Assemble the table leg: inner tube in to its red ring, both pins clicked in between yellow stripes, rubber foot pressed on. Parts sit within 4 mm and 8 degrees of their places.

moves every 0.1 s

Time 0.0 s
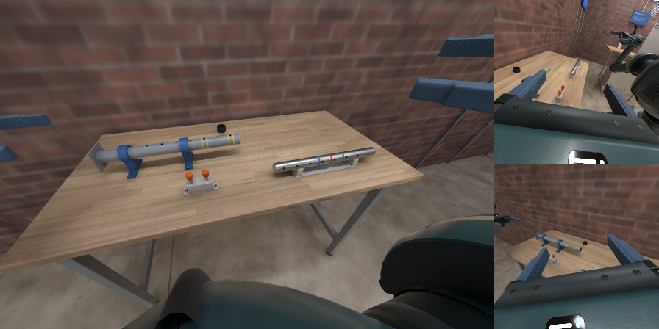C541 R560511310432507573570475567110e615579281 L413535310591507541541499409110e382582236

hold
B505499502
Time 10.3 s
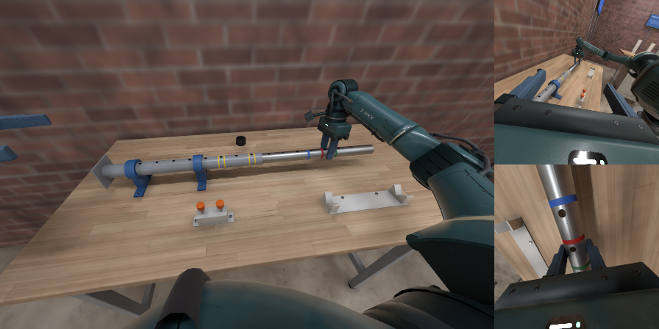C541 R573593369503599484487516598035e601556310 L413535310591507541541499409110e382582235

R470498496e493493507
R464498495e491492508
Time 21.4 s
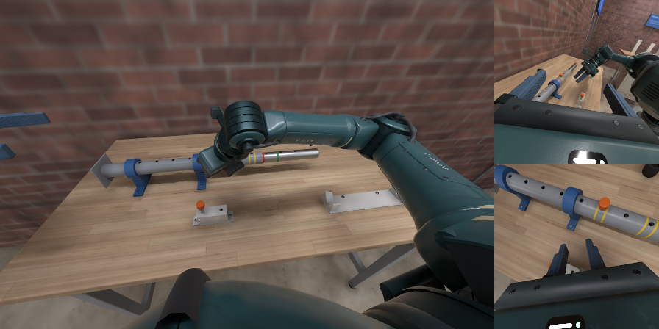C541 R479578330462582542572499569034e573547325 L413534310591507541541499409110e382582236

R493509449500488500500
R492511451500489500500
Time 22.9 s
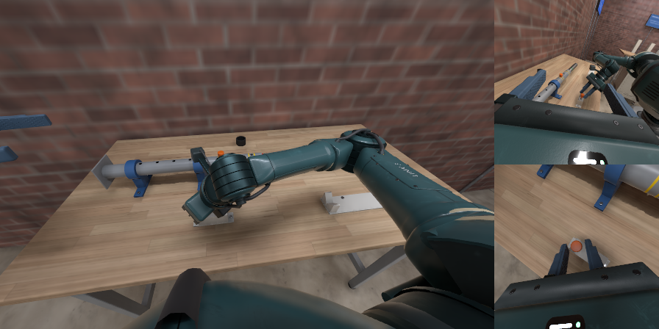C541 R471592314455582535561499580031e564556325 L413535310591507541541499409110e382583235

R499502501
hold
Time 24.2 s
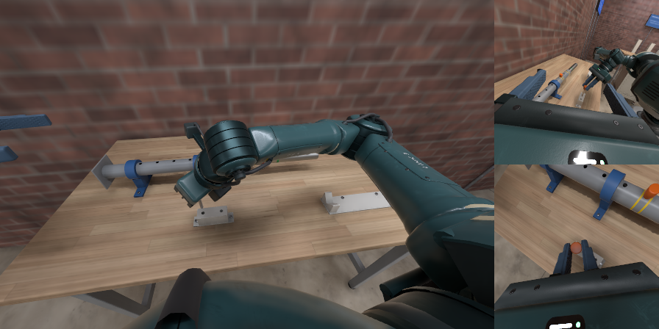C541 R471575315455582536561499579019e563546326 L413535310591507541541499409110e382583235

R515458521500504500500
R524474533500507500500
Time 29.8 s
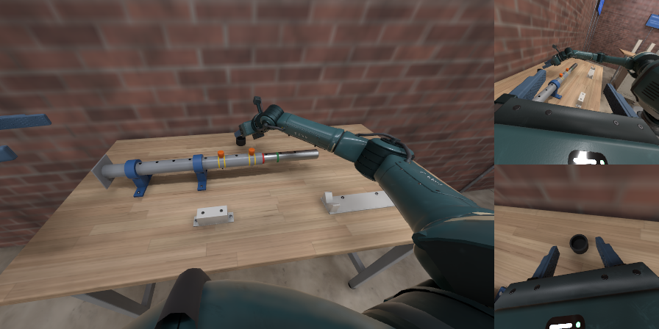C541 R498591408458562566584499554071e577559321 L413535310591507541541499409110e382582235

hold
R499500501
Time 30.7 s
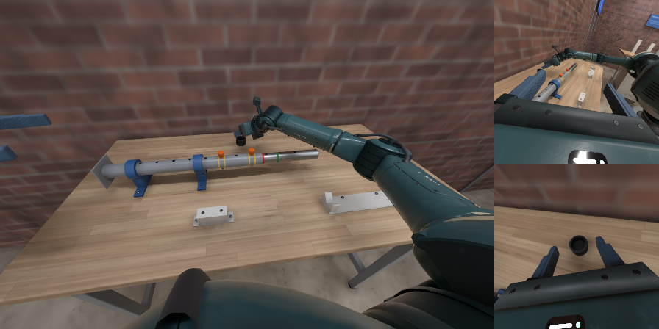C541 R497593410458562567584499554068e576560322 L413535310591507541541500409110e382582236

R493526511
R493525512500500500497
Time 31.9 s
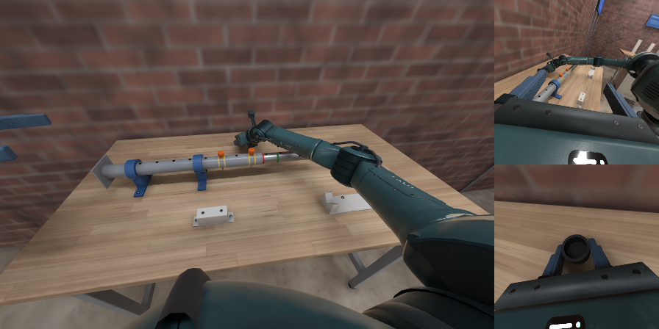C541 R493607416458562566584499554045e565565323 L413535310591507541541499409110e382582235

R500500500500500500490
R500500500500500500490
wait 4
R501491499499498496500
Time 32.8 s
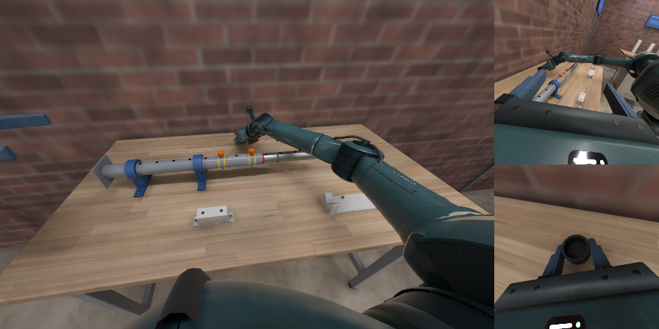C541 R494602415462567564581492557045e565562323 L413535310591507541541499409110e382582236

R514479493495494484500
R524483490495493483500
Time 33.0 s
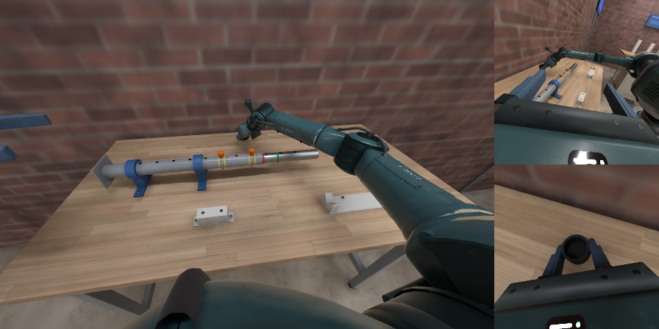C541 R498598414468574559577484562045e565557325 L413535310591507541541499409110e382582235

R532489486495493482500
R538493484495493482500
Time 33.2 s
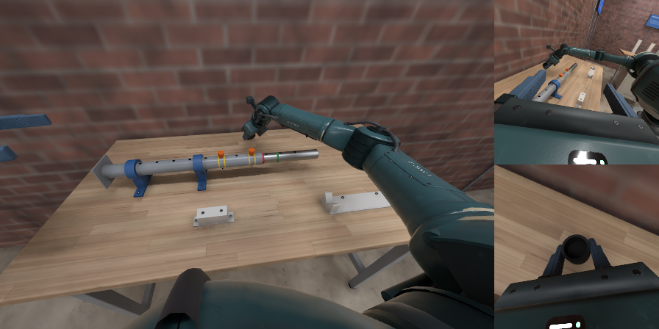C541 R506596410476580555571476566045e569554325 L413535310591507541541499409110e382582235

R540496483495493483500
R543497482495493483500
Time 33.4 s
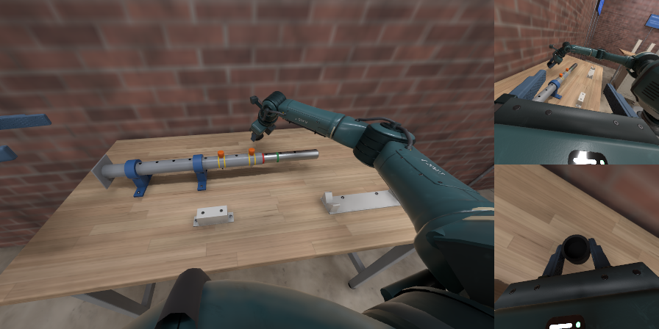C541 R515595407483584551564470571045e574551324 L413535310591507541541499409110e382582235

R543497482495493483500
R542497482495493482500
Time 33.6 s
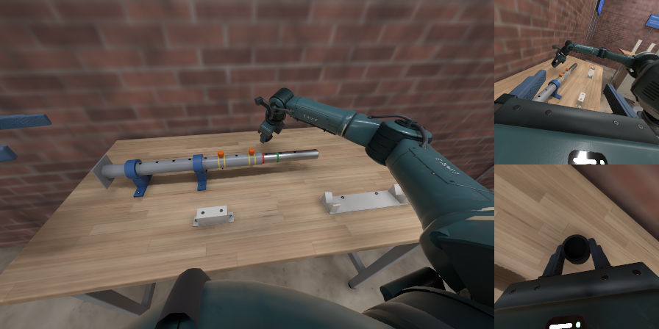C541 R524594403492588547556465575045e580549322 L413535310591507541541499409110e382582235

R543496483495493482500
R543496483495494483500
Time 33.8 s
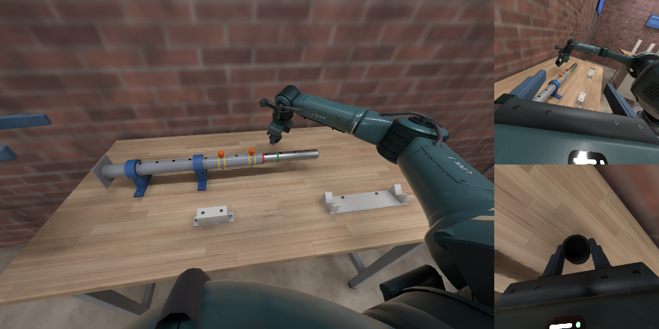C541 R533593399501590544547460579045e584547321 L413535310591507541541499409110e382582235

R543496482495494483500
R543496482496493482500
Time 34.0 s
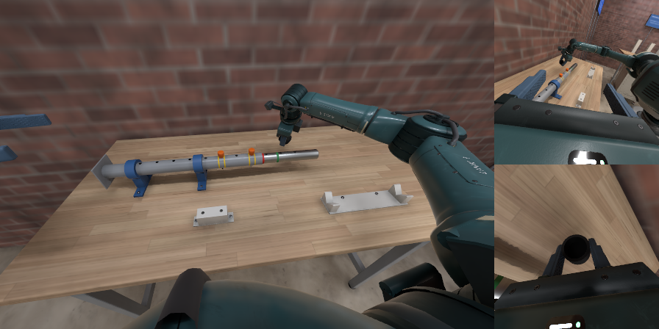C541 R543592395511590541537458583045e589545319 L413535310591507541541499409110e382582235

R543495483496493482500
R543495483495493482500e518489491
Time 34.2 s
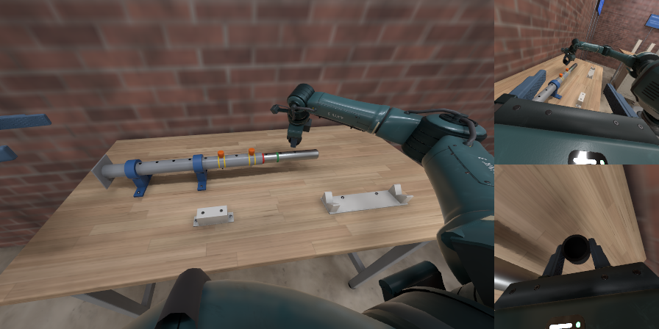C541 R552591391521589540527456586045e593543317 L413535310591507541541499409110e382582236

R542495484495494483500
R542495483495494483500
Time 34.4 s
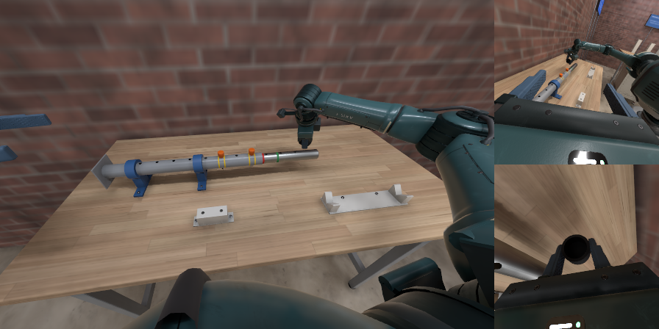C541 R561589388531588538517456588045e597541314 L413535310591507541541499409110e382582236

R542495483495493482500
R539496482495493482500
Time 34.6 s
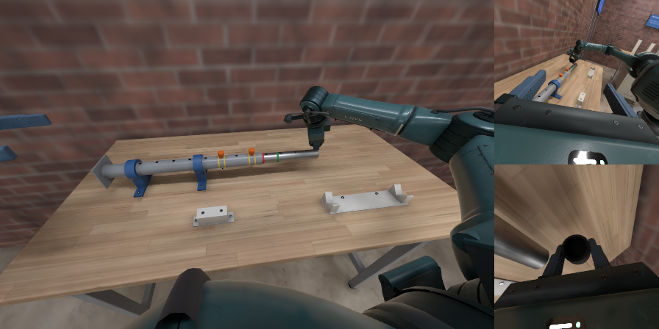C541 R571588384540584536506458590045e601540312 L413535310591507541541499409110e382582235

R532500480495494483500
R517507475496494483500
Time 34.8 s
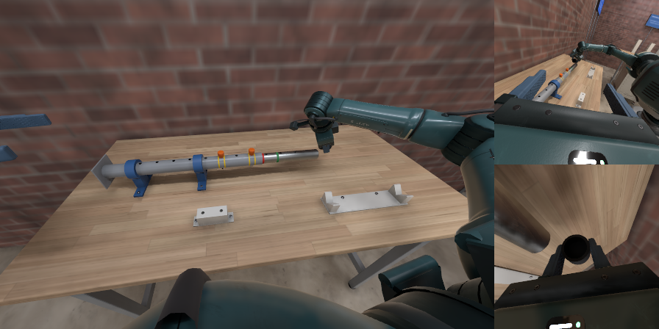C541 R577589379549579535497461592045e605540309 L413535310591507541541499409110e382582236

R503513473496494484500
R491512479497496489500
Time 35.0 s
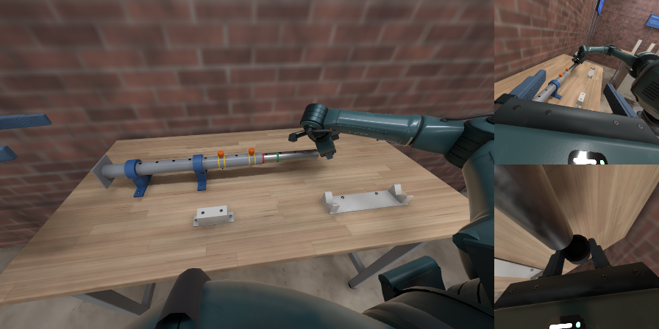C541 R576592373556574536488464593045e606541308 L413535310591507541541499409110e382582236

R485506488
R488502495499500499500
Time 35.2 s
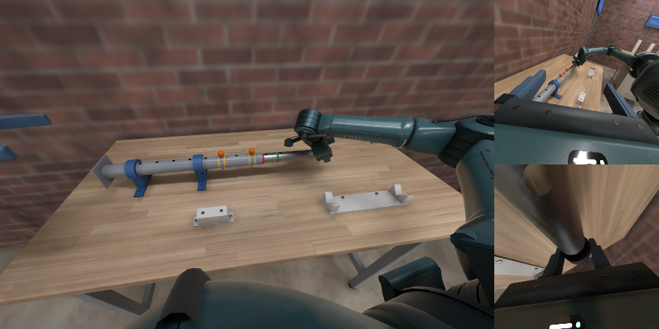C541 R573592371558574536487465593045e604541310 L413535310591507541541499409110e382582235

R493501499
hold
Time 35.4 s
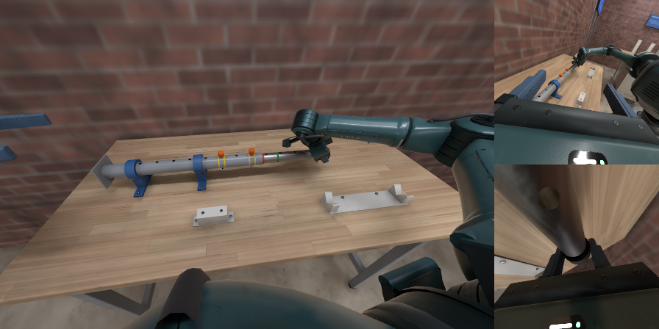C541 R572593371558574535487465593045e603541310 L413535310591507541541499409110e382582235

hold
hold
R496500499
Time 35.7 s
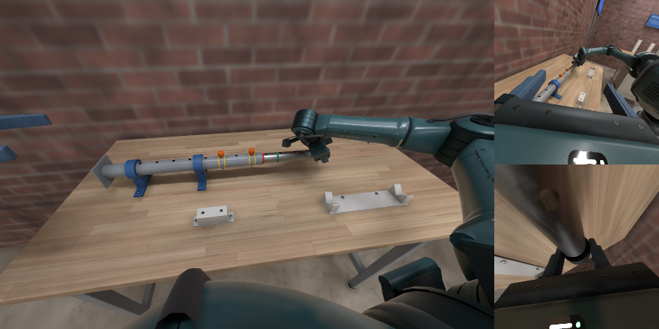C541 R572593371558574535487465593045e603541311 L413535310591507541541499409110e382582235

R492500498
R490500498
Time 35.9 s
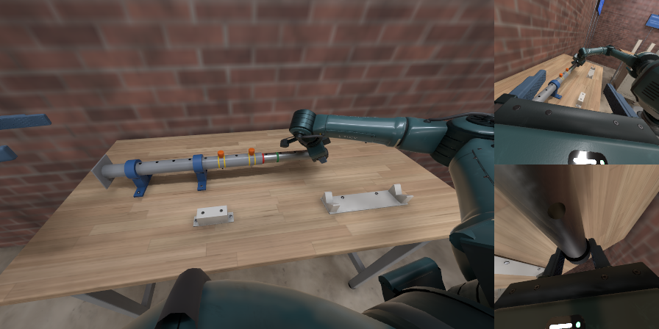C541 R570593371558574535487465593045e602542311 L413535310591507541541499409110e382582235

R490500499
R489500499
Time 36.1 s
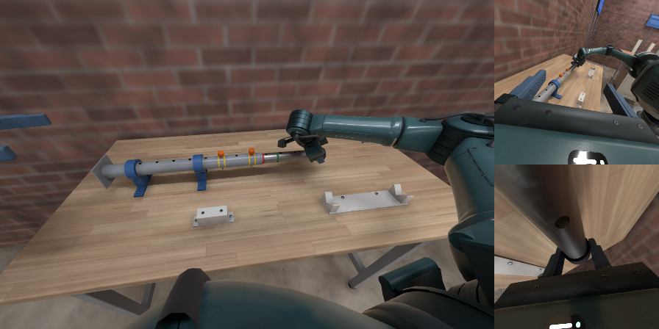C541 R568593370558574535487465593045e601542312 L413535310591507541541499409110e382582235

R488500498
R487500498
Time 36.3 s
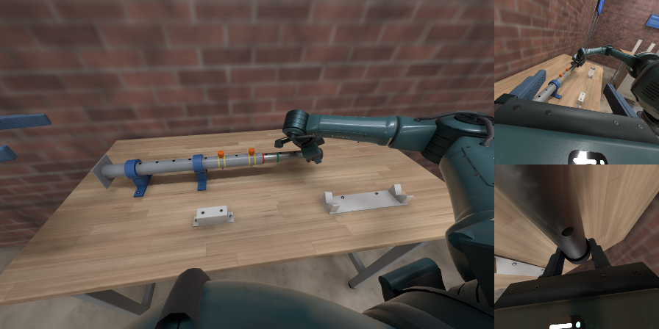C541 R565593370558574535487465593045e599542313 L413535310591507541541499409110e382582235

R487500498
R490500499500500500500
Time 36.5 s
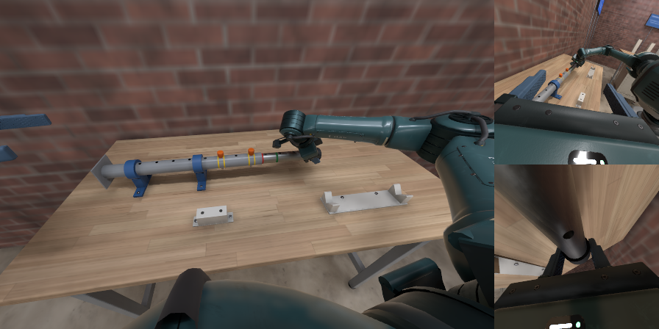C541 R564593370558573535487465593045e597542314 L413535310591507541541500409110e382582235

hold
hold
hold
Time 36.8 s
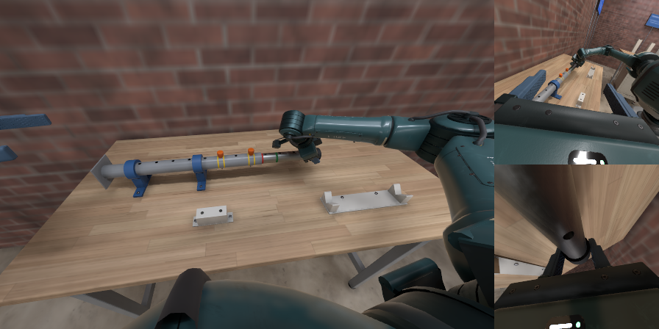C541 R564593370559573535488465593045e597542315 L413535310591507541541500409110e382582235

hold
hold
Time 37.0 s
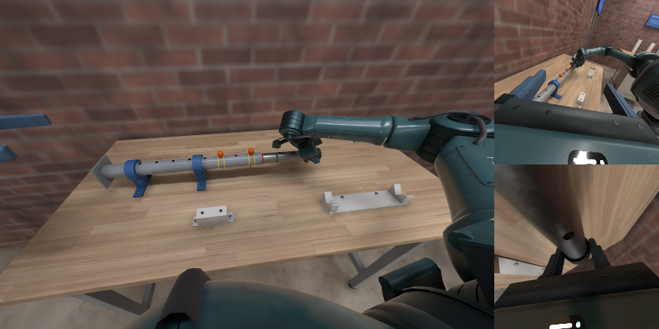C541 R564593370559573535488465593045e597542315 L413535310591507541541500409110e382582236

R497500500
R501500500
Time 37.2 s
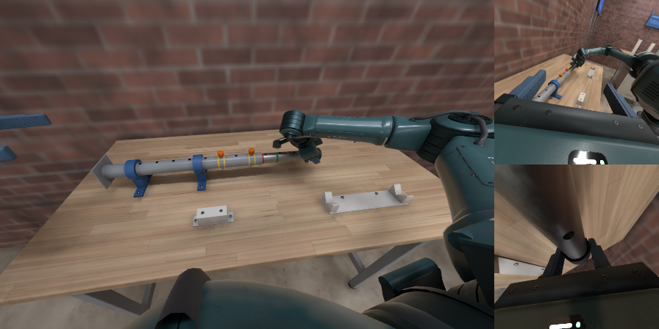C541 R564593370559573535488465593045e597542314 L413535310591507541541499409110e382582236

R502499500
hold
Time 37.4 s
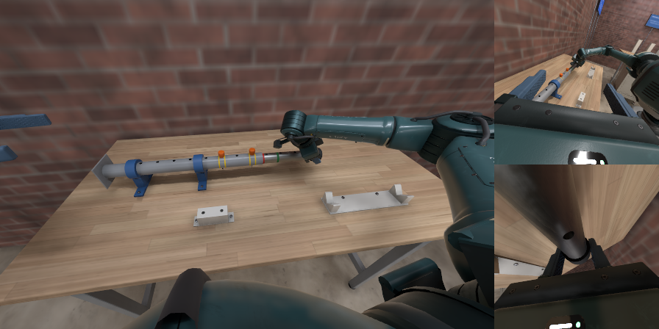C541 R565593370559573535487465593045e598542314 L413535310591507541541499409110e382582235

hold
R501500500500499501514
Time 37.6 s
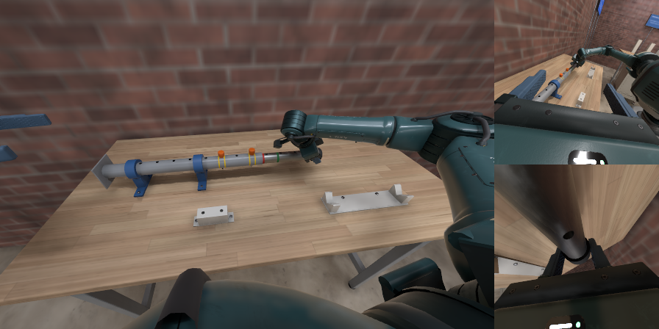C541 R565593370558573535487465593045e598542314 L413535310591507541541499409110e382582235

R501500500500499501512
R501500500500500500500
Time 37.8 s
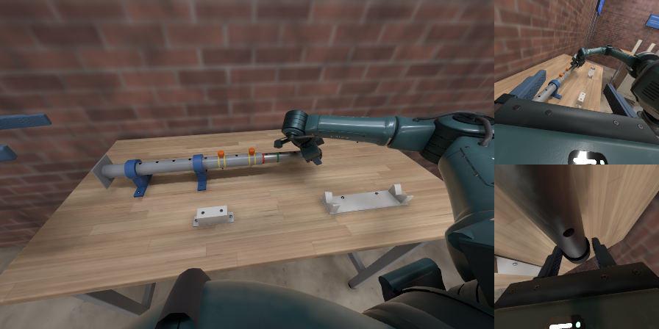C541 R565593370558573536487465593057e598542314 L413535310591507541541499409110e382582236

R500500500500500500500
R498494498500500500508
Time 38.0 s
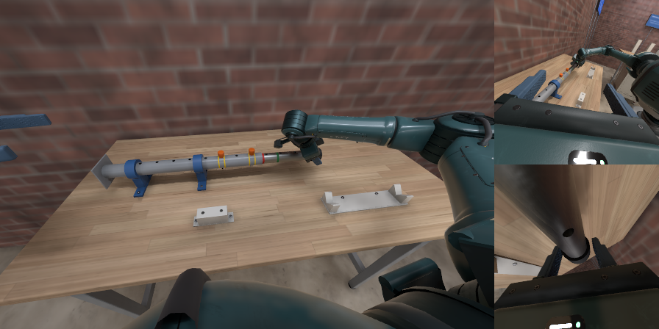C541 R565592370558573535487465593057e598542314 L413535310591507541541499409110e382582235

R496481493
R494467490499500501519e502483498
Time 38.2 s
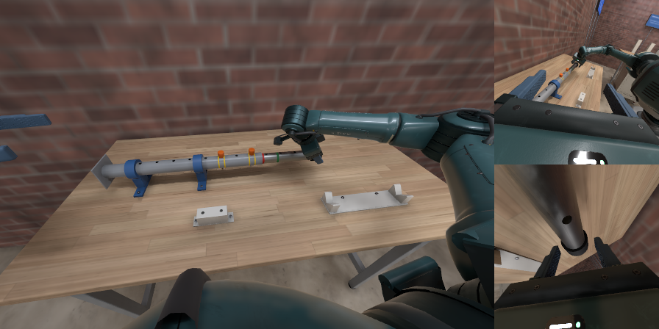C541 R564587368558573535487465593069e599541314 L413535310591507541541499409110e382582235

R494457490497500504500e502473497
R496455493496500506511e502468495
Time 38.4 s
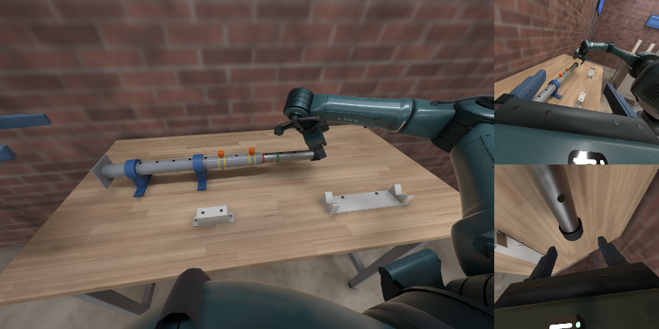C541 R563577366555576534488467594082e599535313 L413535310591507541541499409110e382583235

R497461497496500507500e501468494
R499475499496500505500e502478494
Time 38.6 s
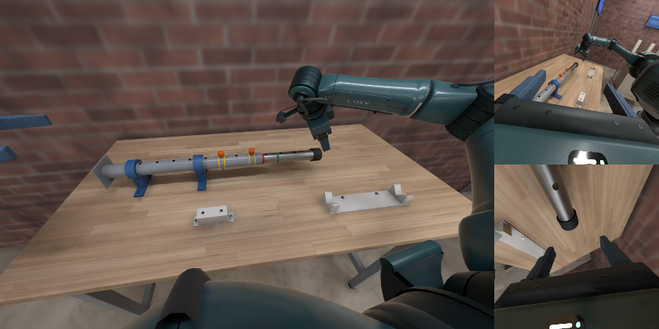C541 R562569366551580531490469595085e600528311 L413535310591507541541499409110e382583235

R500489500e501490497
R500498500
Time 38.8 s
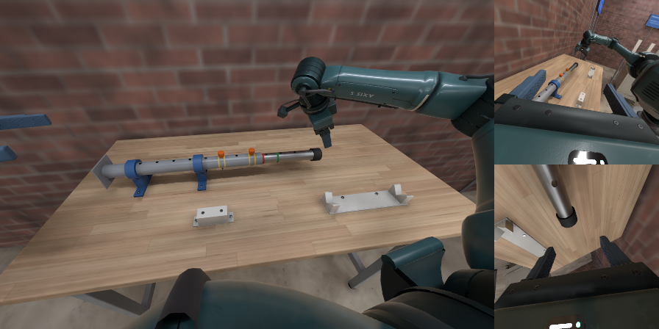C541 R562568366551581530490470595085e600525311 L413535310591507541541499409110e382582236

hold
hold
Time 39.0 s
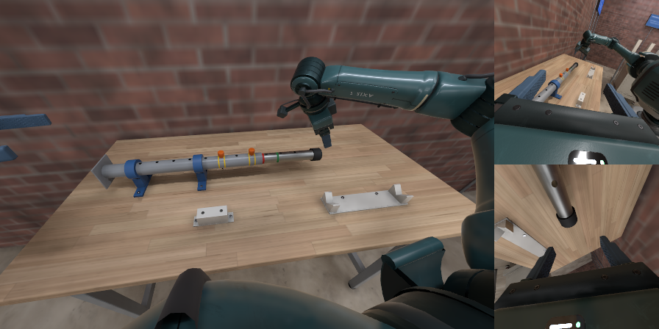C541 R562568366551581530490470595085e600525311 L413535310591507541541499409110e382582235

hold
hold
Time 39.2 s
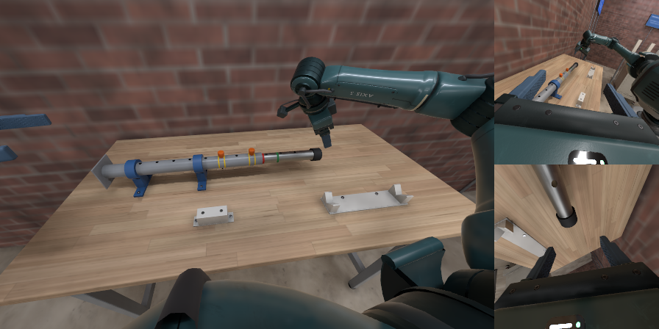C541 R562568366551581530490470595085e600525311 L413535310591507541541499409110e382582235

hold
hold
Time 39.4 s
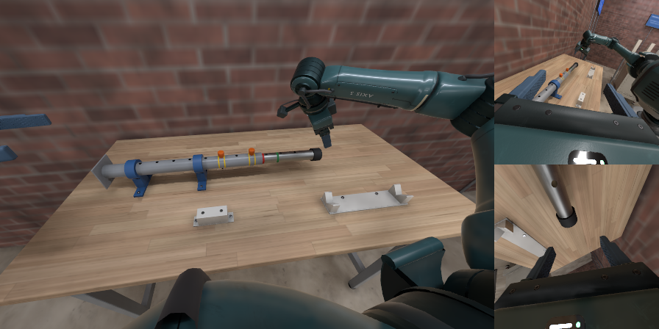C541 R562568366551581530490470595085e600525311 L413535310591507541541499409110e382582235

done
